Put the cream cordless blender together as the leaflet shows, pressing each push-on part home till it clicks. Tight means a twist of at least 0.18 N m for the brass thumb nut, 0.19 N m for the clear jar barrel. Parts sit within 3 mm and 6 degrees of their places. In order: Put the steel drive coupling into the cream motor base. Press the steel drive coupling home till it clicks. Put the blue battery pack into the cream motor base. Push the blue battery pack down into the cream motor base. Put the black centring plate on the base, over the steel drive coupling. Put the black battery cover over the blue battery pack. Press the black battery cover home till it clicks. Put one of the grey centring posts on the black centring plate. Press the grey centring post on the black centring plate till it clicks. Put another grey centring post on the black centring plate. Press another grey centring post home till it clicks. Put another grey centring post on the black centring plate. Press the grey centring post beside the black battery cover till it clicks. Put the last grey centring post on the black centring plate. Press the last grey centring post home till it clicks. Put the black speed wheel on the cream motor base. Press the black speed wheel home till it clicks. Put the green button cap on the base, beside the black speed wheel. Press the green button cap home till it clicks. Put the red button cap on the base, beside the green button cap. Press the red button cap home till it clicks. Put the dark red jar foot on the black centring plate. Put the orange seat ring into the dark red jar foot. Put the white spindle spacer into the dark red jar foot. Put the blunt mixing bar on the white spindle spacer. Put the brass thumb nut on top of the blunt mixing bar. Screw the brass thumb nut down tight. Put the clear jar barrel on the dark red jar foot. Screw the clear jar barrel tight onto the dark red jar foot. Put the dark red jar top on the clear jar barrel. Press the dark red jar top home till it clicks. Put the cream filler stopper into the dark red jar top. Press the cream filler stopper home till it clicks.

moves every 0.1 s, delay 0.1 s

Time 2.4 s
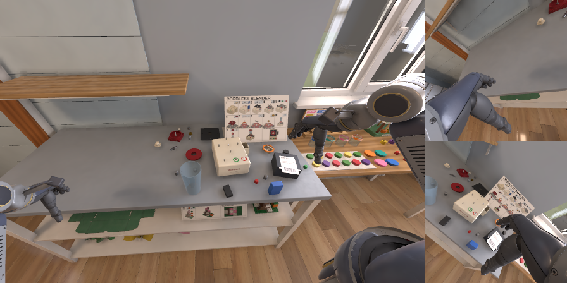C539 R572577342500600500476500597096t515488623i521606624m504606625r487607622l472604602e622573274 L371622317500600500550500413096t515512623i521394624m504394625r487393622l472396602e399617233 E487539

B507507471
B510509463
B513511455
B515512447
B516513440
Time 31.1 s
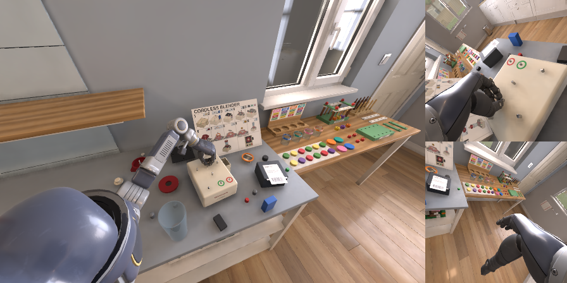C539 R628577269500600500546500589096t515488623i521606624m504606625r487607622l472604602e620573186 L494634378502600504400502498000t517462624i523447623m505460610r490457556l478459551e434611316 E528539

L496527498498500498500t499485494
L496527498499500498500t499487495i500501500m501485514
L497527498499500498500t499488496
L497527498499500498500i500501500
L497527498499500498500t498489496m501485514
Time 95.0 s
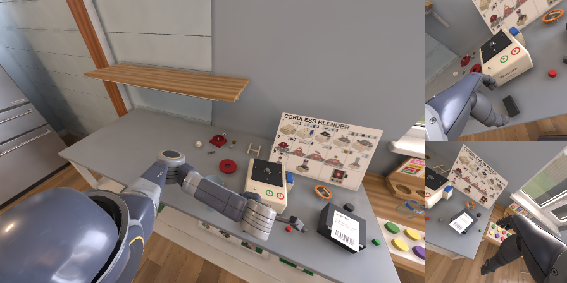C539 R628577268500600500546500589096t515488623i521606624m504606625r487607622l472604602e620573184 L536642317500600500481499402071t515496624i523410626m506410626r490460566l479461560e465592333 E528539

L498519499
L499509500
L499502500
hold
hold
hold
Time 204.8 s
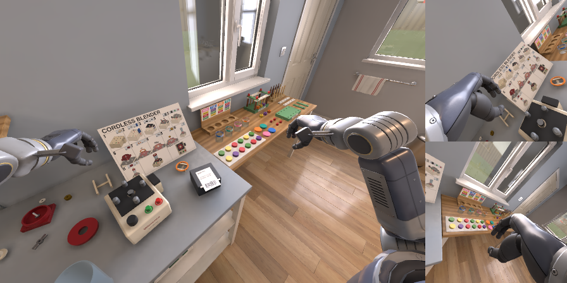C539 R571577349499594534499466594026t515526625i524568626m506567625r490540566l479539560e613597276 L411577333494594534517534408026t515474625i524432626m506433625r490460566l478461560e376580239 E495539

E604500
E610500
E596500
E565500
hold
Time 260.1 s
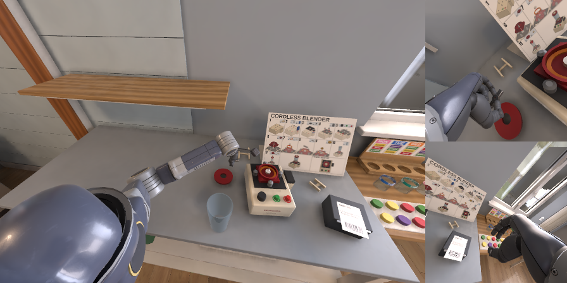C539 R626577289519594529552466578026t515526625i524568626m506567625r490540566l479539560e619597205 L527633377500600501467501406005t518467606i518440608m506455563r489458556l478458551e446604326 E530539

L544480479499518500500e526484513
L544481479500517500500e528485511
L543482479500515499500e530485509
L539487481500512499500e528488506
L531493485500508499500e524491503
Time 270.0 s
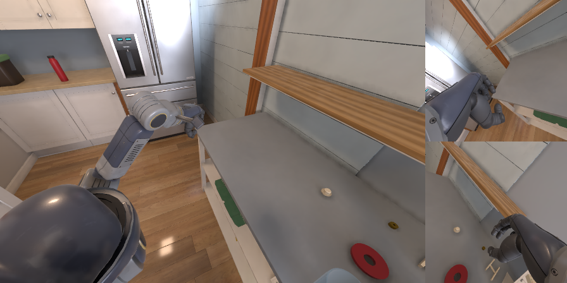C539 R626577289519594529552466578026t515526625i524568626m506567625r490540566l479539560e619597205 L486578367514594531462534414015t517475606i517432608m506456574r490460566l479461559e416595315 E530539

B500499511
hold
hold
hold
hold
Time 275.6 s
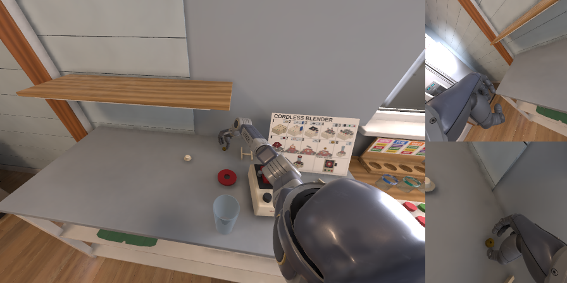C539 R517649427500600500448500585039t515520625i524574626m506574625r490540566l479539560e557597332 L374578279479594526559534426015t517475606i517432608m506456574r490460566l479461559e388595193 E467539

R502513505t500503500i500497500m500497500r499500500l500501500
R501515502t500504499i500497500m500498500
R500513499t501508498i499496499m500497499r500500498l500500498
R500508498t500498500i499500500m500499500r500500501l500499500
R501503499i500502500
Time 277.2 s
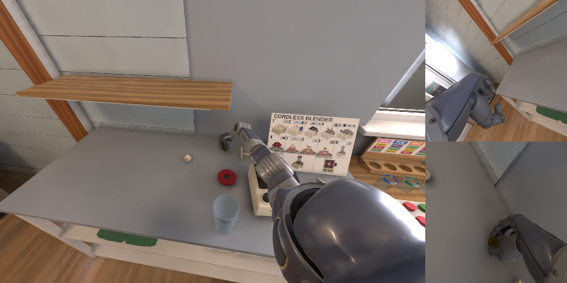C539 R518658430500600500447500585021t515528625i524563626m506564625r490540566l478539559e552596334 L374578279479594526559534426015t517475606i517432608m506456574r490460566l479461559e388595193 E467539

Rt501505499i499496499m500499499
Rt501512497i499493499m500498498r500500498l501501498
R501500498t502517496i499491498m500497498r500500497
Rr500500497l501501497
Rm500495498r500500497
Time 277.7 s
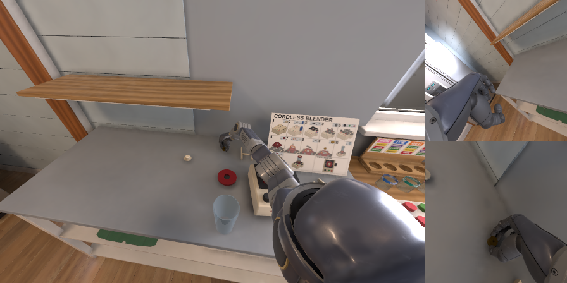C539 R518658430500600500447500585018t514530624i524563626m506561624r490540564l479539558e552596334 L374578279479594526559534426015t517475606i517432608m506456574r490460566l479461559e388595193 E467539

Ri498491497r500500497l501500498
Rr500500497l500500498
R500499498
R500489497r500501497l500500498
R499477495t502512497i499492498m500497499l500501498
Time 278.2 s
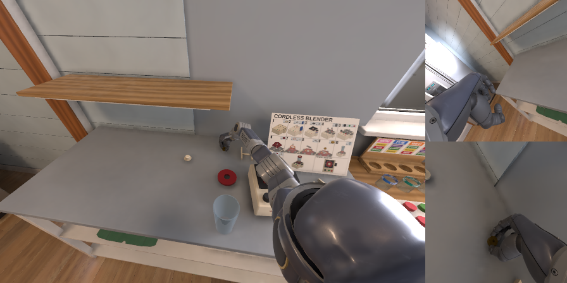C539 R518658429500600500447500585017t514530624i524563626m506561624r490540560l479540555e552597334 L374578279479594526559534426015t517475606i517432608m506456574r490460566l479461559e388595193 E467539

R494469485501498501500t502509497i499493498m500498499r500501497l500501498e522503492
R489466472502495502500l500501498
R487469464504491503500t502510497i499492498r500501498
R487472461506489505500t501512497m500497499l500501499
R488476459507488506500t502513497i499491497m500496499r500501499
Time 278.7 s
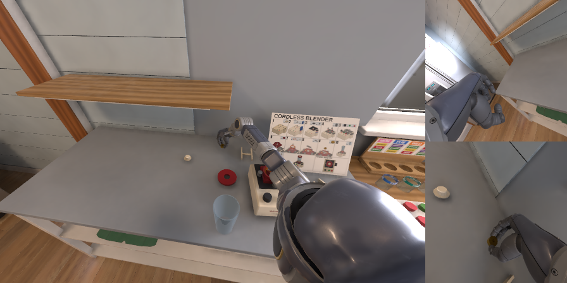C539 R514642419497600504441495581018t515530624i524563626m506561624r490541557l478541552e565601327 L374578279479594526559534426015t517475606i517432608m506456574r490460566l479461559e387594193 E467539

R490478458506488505500t502514496i498490497r499501499
R492480456503488503500
R493481456500488501500e512507483
R492481456497490499500r500501500e511500491
R490480458496491496500
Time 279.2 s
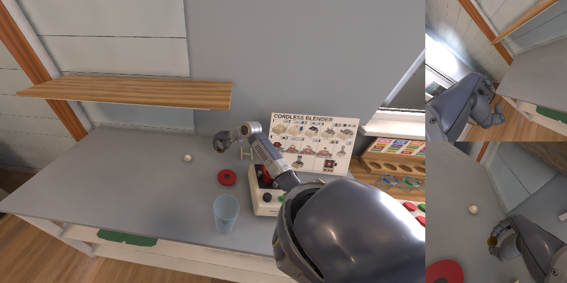C539 R508631396489599511425484565017t515530624i524563626m507561625r490543556l478542551e573611314 L374578279479594526559534426015t517475606i517432608m506456574r490460566l479461559e387594193 E467539

R485476462495492494500
R481473467494493493500
R480474476495494494500
R482477485497496496500
R486486490498497498500t502511497i499491497m499497499
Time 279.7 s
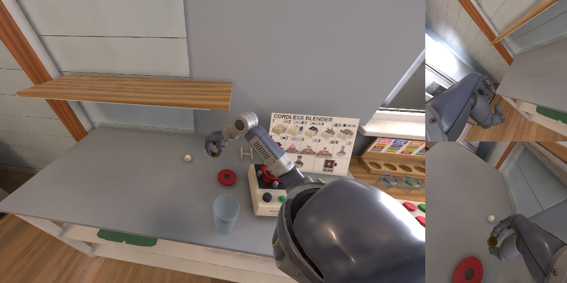C539 R500618377498600502416498555017t515530624i524563626m507561625r490543556l478542551e575605319 L374578279479594526559534426015t517475606i517432608m506456574r490460566l479461559e387595193 E467539

R492494493499498500500t502509498i499492498m499498499
R496498497
R499499499500499500500m500498499
hold
hold
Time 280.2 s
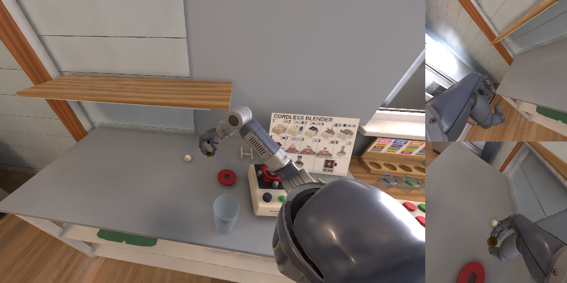C539 R496614374500600500414500552017t515530624i524563626m506561625r490543556l478542551e573602322 L374578279479594526559534426015t517475606i517432608m506456574r490460566l479461559e387594193 E467539

hold
hold
hold
R501500499
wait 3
B497498496
B488493486
B475486472
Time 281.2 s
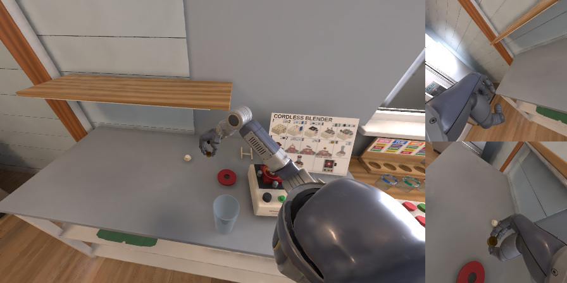C539 R496614373500600500414500551017t515530624i524563626m506561625r490543556l478542551e573602322 L374578279479594526559534426015t517475606i517432608m506456574r490460566l479461559e388594193 E467539

B463479460
B455475451
B450473446
B451473445
B455476450
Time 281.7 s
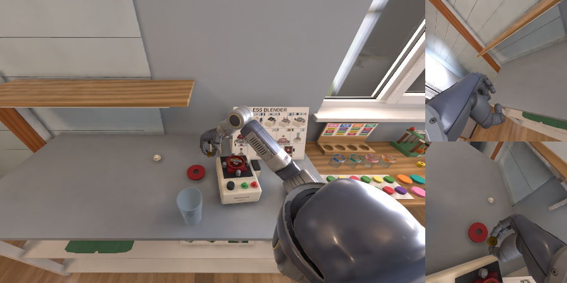C539 R497614373500600500414500552017t515530624i524563626m506561625r490543556l478542551e572603321 L374577279478594526558534426015t517475606i517432608m506456574r490460566l479461559e387594192 E467539

B464480459
B474486471
B487493485
hold
hold
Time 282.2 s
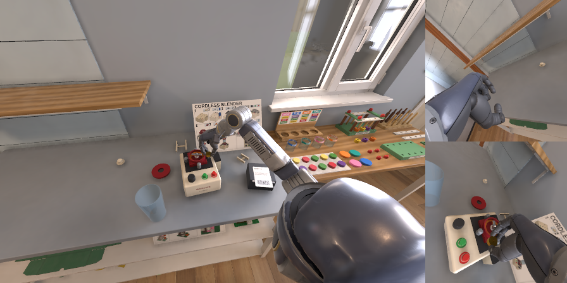C539 R495614374500600500414500551017t515530624i524563626m506561625r490543556l478542551e570603323 L373577280478594526558534426015t517475606i517432608m506456574r490460566l479461559e385595194 E467539

Ri498492497m500499500
hold
hold
R504498498
hold
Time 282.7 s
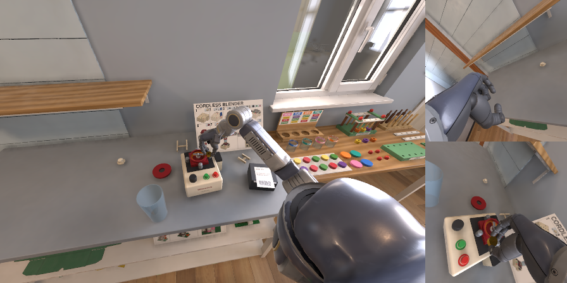C539 R496614373500600500414500551018t515530624i524563626m506562625r490543556l478542551e573602322 L374578279479594526559534426015t517475606i517432608m506456574r490460566l479461559e388595193 E467539

hold
Rt501511497i499491497
Rm500498499
Re506493502
Rt502511497e515481504
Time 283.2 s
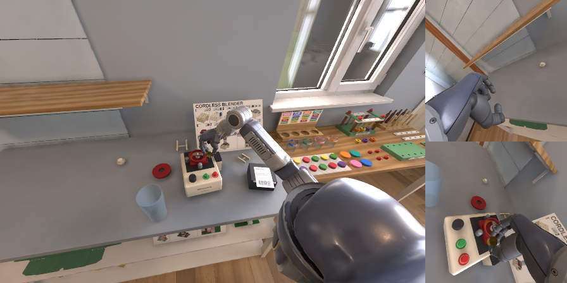C539 R496614374500600500414500551017t514530624i524563625m506562625r490543556l478542551e573602322 L374578279479594526559534426015t517475606i517432608m506456574r490460566l479461559e388594193 E467539

Re520473504
Re520469504
Re518468504
Re516466504
Re515465503
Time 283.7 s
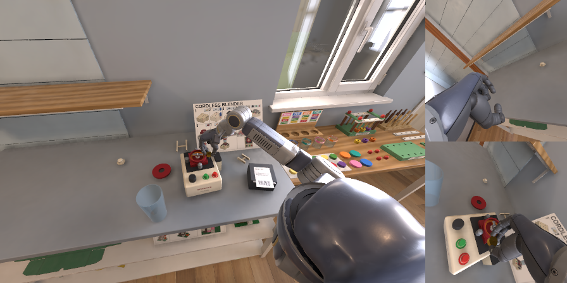C539 R496615374500600500414500552017t514530624i524562625m506561625r490543556l478542551e582588324 L374578279479594526559534426015t517475606i517432608m506456574r490460566l479461559e388595193 E467539

Re508474503
hold
hold
R497499502500493501500
R493498506500486500500
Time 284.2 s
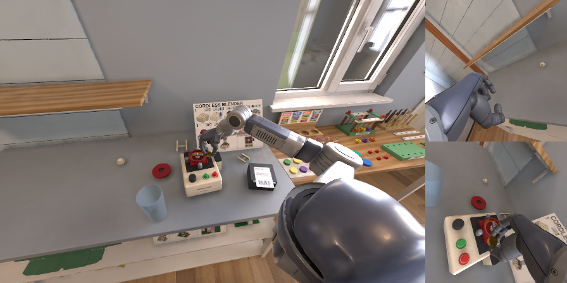C539 R496614374500600500414500552017t514530624i524562625m506561625r490543556l478542551e587577325 L374578279479594526559534426015t517475606i517432608m506456574r490460566l479461559e387594193 E467539

R490499508500480500500
R488499508500475500500t503512497i498490497
R489499508500472500500t503513497m500497499
R490498508501472500500t503514496e473495518
R490498508501472500500e471493517
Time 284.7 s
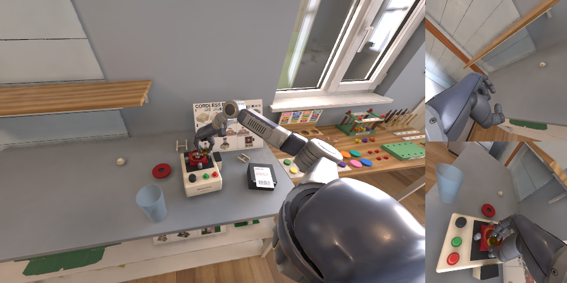C539 R491614378500600499401500513017t514530624i524563625m506561625r490543556l478542551e577579332 L374578279479594526559534426015t517475606i517432608m506456574r490460566l479461559e387594193 E467539

R490498508501472500500i498489496e467493517
R489498508500472500500e463491516
R489499508500473500500e459488516
R491501508500477500500
R493504506501482500500
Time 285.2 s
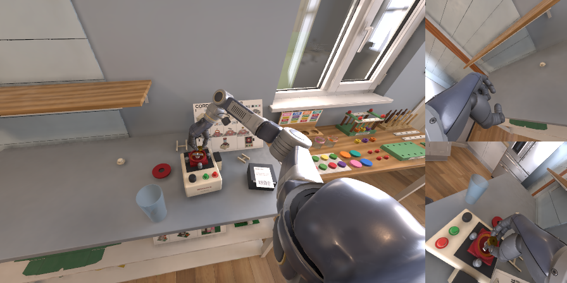C539 R484614383500600500408500461017t515530624i523563625m506561625r490543556l478542551e558574341 L374578279479594526559534426015t517475606i517432608m506456574r490460566l479461559e388595193 E467539

R496508503501489500500
R499510501500495500500
R501507499
R501502499
hold
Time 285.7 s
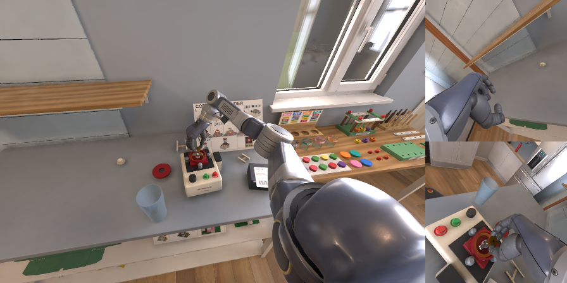C539 R482618385500600500417500444017t515530624i523563625m506561625r490543556l478542551e548573343 L374578279479594526559534426015t517475606i517432608m506456574r490460566l479461559e388595193 E467539

hold
R499505499501500501500
R498511499502500502500
R499511499
R501508499
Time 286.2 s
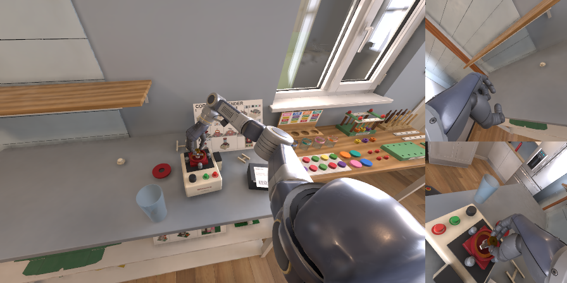C539 R481621385498600501417499444017t515530624i523563625m506561625r490543556l478542551e548575342 L374578279479594526559534426015t517475606i517432608m506456574r490460566l479461559e388595193 E467539

R501506499
R501505499
hold
hold
R500501499499510499500t503515495i499488496m500497499
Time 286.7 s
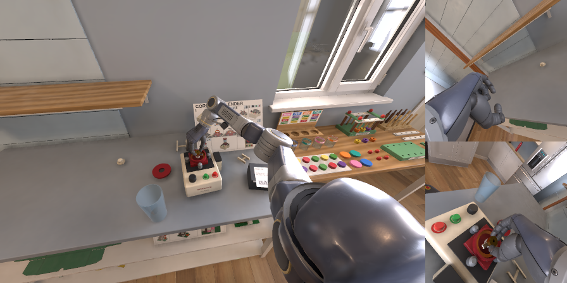C539 R481624385498600501417499444017t515530624i523563625m506561625r490543556l478542551e548577342 L374578279479594526559534426015t517475606i517432608m506456574r490460566l479461559e388595193 E467539

R501501499499523498500t503517495i498487496m500496499e522505496
R502501500499537499500
R502501499500547500500
R502501499500548500500e538506485
R502501499500544501500m500495498
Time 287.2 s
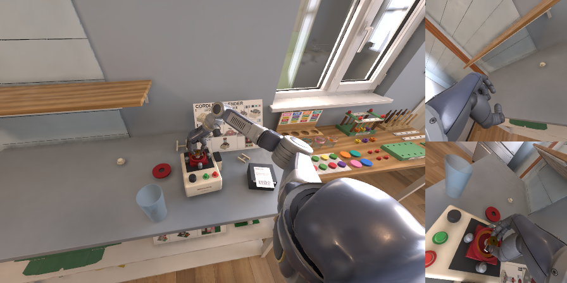C539 R481624385501600500400501502017t514530624i523563625m506561625r490543556l478542551e562581338 L374578279479594526559534426015t517475606i517432608m506456574r490460566l479461559e388595193 E467539

R501501499500541501500
R501501499500540500500
R501501498500540500500
R501501498500541500500
R501501498500543500500
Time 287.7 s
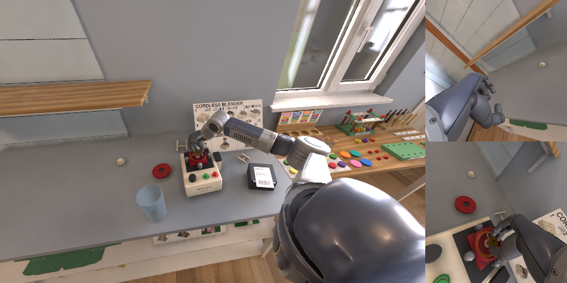C539 R482624385500600500430500572016t514530624i523562625m506561625r490543556l478542551e572578335 L374578279479594526559534426015t517475606i517432608m506456574r490460566l479461559e387594193 E467539

R500501498500545500500
R500501498500549500500
R500501499500553500500e455500515
R500501499500549499500
R500501498500541499500t505518495m500496499
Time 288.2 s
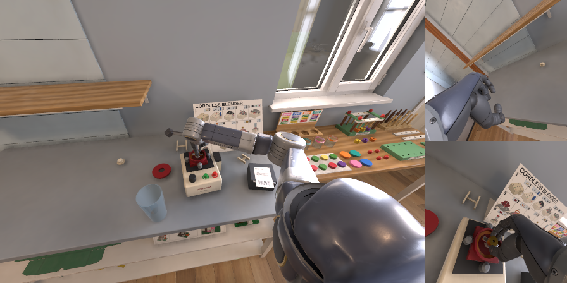C539 R482624385499600500514500599017t514530624i523562625m506561625r490543556l478542551e558578340 L374578279479594526559534426015t517475606i517432608m506456574r490460566l479461559e387594193 E467539

R500501498500525499500
R501501499500509499500
R501501499500502500500
hold
Rt504514496i499490497m500497499
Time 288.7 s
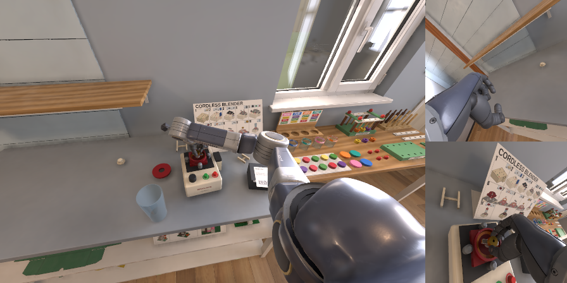C539 R482624385500600500543500590017t514530624i523562625m506561625r490543556l478542551e547579342 L374578279479594526559534426015t517475606i517432608m506456574r490460566l479461559e388595193 E467539

R500501499t501505499i500496499m500499500
R499501500500498500500t500499500i500501500m500501500
R499501500500489500500t500498500i499502500m500502500e508496500
R500500499500479500500t500497500i499503500m500503500
R501499499500466500500t500496500i500504500m500504500
R501499499500456501500t501496500i500505500m500507500r500500503l500500502e540499490
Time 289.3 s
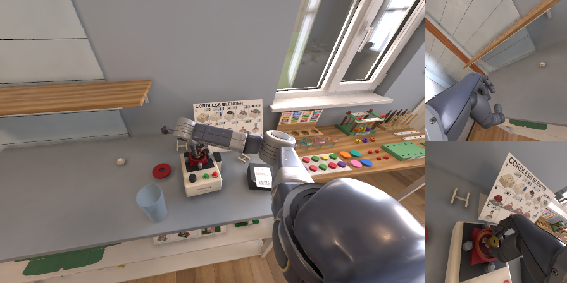C539 R482624385501600500520500598023t514527624i523565626m506564625r490543556l478542551e551578341 L374578279479594526559534426015t517475606i517432608m506456574r490460566l479461559e388594193 E467539

R502499499500451501500t501498500r500497506l501498505
R502498499500451500500i500502500m500503500r500499504l500499503
R501499500500454500500r500498506l501498505e524494491
R500499500500458501500r500499505l501499504
R500499500500460501500r500498503l501499503
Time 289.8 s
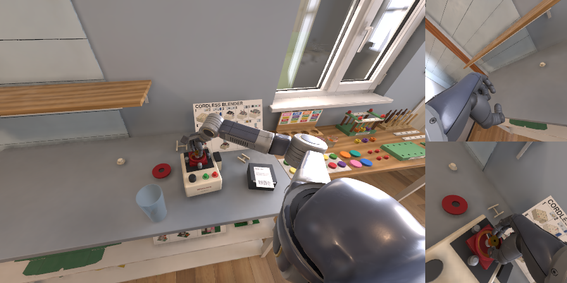C539 R482624385501600500436501577031t514524624i523569626m506570625r490541563l478540557e570577336 L374578279479594526559534426015t517475606i517432608m506456574r490460566l479461559e387595193 E467539

R501499500500460501500r500500502l500500502
R502499500500460500500l500500501
R501499499500458500500e481504508
R500500499500455500500
R500500499501453500500
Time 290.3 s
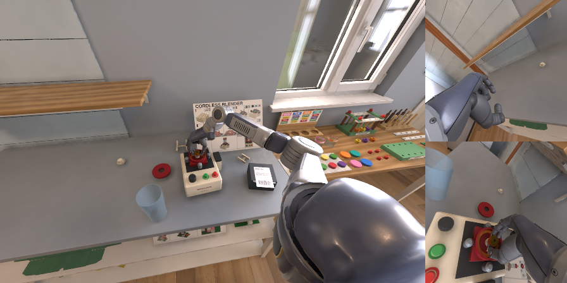C539 R482624385501600500400501510031t514524624i523569626m506570625r490540566l479539559e568580336 L374578279479594526559534426015t517475606i517432608m506456574r490460566l479461559e387594193 E467539

R500500499501451500500
R500499499500455500500e449482515
R500499499500461500500
R501498499501475500500
R501499498500490500500
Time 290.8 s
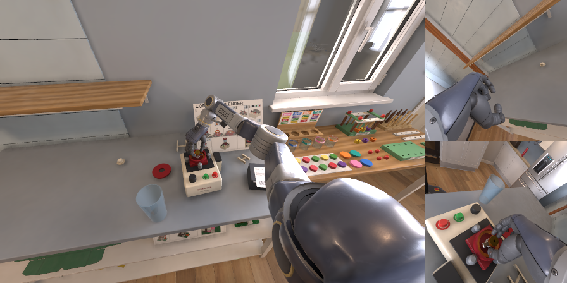C539 R481624385500600500425500434031t514524624i523569626m506570625r490540566l479539559e544574343 L374578279479594526559534426015t517475606i517432608m506456574r490460566l479461559e388594193 E467539

hold
hold
hold
hold
Rt501505500i500494500m500495500
R500500499500501500500
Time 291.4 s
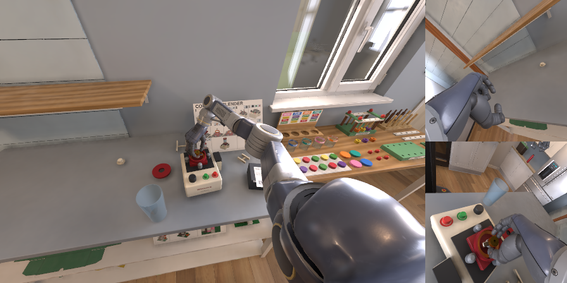C539 R482624385500600500428500431031t514524624i523569626m506570625r490540566l479539559e540573343 L374578279479594526559534426015t517475606i517432608m506456574r490460566l479461559e388595193 E467539

R500500499500502500500t500505500i500494500m500495500
R501500499500503500500t500504500i500494500m500495500e504497499
R501499499500510500500t500499500i500499500m500495500
R501499499501519500500t500501500i500498500m500499500
R502500500501533500500t501509498i499495498m500498498r500500499
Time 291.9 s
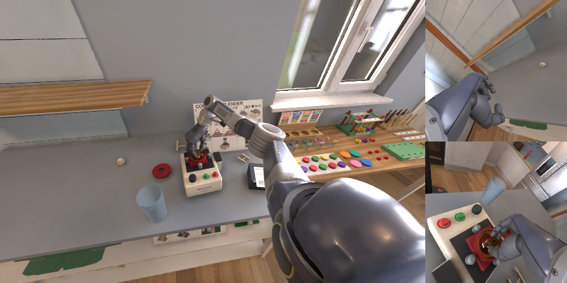C539 R481624385500600500422500437020t515528625i524563626m506563626r490540566l479539559e544573343 L374578279479594526559534426015t517475606i517432608m506456574r490460566l479461559e388595193 E467539

R502500500500544500500t502516496i499492498m500496498r500500497l501500497e548513487
R502499499500548501500t503520493i498489496m500493496
R501499498500548501500t504518494m500493497r500500497e539501486
R500499498500545501500t504518494i498487496m500492497r500500497l501500498
R499498499500541501500l501500498
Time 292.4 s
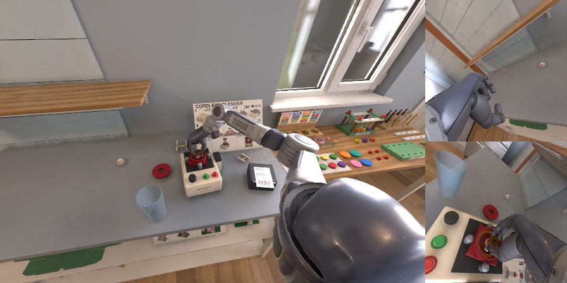C539 R482624385501600500401501511017t514531624i524563626m506562624r490540563l479539557e567577337 L374578279479594526559534426015t517475606i517432608m506456574r490460566l479461559e387594193 E467539

R499498499500539500500r500500497l500500498
R499499498500538500500i498488496l500500498
R500498498500538500500t505519494r500501497l500500498
R499498498500540500500
R499499498500543500500r500501498l500501498
